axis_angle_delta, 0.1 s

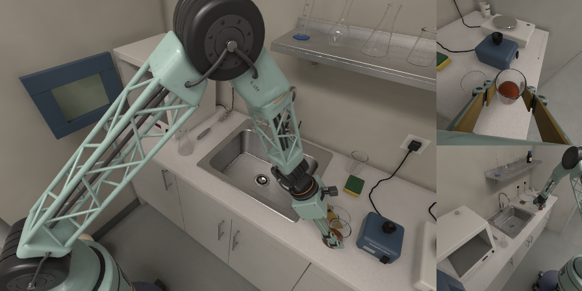R 675 -591 76, 19 -62 -76, -96 -29 0, 67. Camera 104 -490 856, 59 44 -67, 60 -80 1

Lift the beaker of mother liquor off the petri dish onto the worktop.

position: -0.4 0.0 -1.5; rotation: 0.47 0.73 -0.49 0.5; gripper: 5.9
